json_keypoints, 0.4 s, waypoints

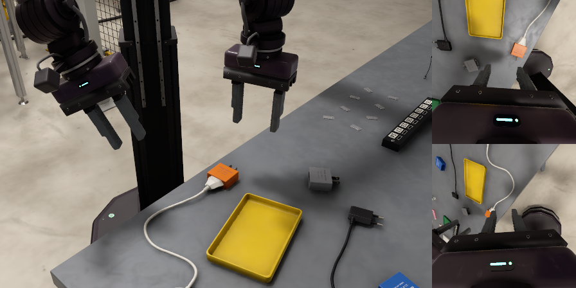R 547 -46 146, 16 41 -90, -18 -88 -44, 34. L 507 173 133, 4 -3 -100, -56 -83 0, 58. Camera 1149 2 531, -82 13 -56, 16 99 0
{"right": {"points": [527.3, -95.1, 253.2, 551.5, -22.1, 157.2, 541.7, -69.3, 133.8]}, "left": {"points": [502.2, 177.5, 252.5, 485.4, 141.3, 132.8, 529.3, 205.6, 132.5]}}

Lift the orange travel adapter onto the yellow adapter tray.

{"right": {"points": [534.5, -86.7, 211.6, 570.7, -0.1, 132.1, 558.4, -41.2, 99.9]}, "left": {"points": [486.3, 135.5, 184.7, 463.6, 102.9, 64.9, 521.4, 155.0, 65.1]}}
